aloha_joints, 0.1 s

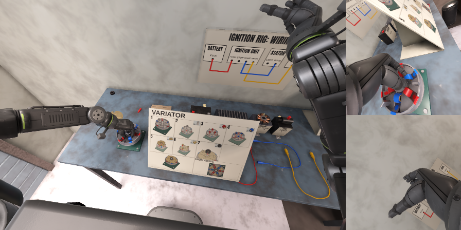R joints 50 41 -24 135 5 -74 140, 540 -181 588, 77 61 17, 61 -79 4, 81, tips 13 -10 103, 18 89 104, 3 90 105, -11 90 102, -24 88 86. L joints 80 66 -117 100 113 -29 -47, 435 259 80, -11 -1 -99, -49 87 5, 5, tips 13 -25 104, 13 -48 106, 6 -38 53, -9 -36 47, -18 -35 43. Torso joints 859. Base. Camera 129 10 673, 62 7 -78, 12 -99 0
[1.399, 1.146, -2.047, 1.750, 1.972, -0.504, -0.813, 0.06, 0.013, -0.025, 0.104, 0.013, -0.048, 0.106, 0.006, -0.038, 0.053, -0.009, -0.036, 0.047, -0.018, -0.035, 0.043, 0.865, 0.721, -0.422, 2.354, 0.088, -1.283, 2.435, 1.00, 0.013, -0.010, 0.103, 0.018, 0.089, 0.104, 0.003, 0.090, 0.105, -0.011, 0.090, 0.102, -0.024, 0.088, 0.086, 0.859, 0.000, 0.000, 0.000]

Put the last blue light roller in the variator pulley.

[1.401, 1.148, -2.046, 1.752, 1.971, -0.507, -0.812, 0.08, 0.013, -0.024, 0.104, 0.013, -0.049, 0.106, 0.006, -0.037, 0.053, -0.009, -0.036, 0.047, -0.018, -0.035, 0.043, 0.865, 0.721, -0.422, 2.354, 0.088, -1.283, 2.435, 1.00, 0.013, -0.010, 0.103, 0.018, 0.089, 0.104, 0.003, 0.090, 0.105, -0.011, 0.090, 0.102, -0.024, 0.088, 0.086, 0.859, 0.000, 0.000, 0.000]
